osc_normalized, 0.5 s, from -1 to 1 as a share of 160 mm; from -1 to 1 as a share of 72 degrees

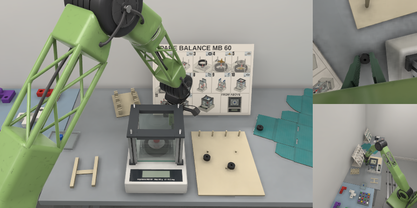R 843 -55 2, 0 0 -100, -84 -54 0, 25. Base. Camera 141 -451 814, 64 44 -64, 56 -83 -1

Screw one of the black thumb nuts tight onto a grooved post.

[0.001, 0.000, 0.284, 0.000, 0.000, 0.000, 0.70, 0.000, 0.000, 0.000]
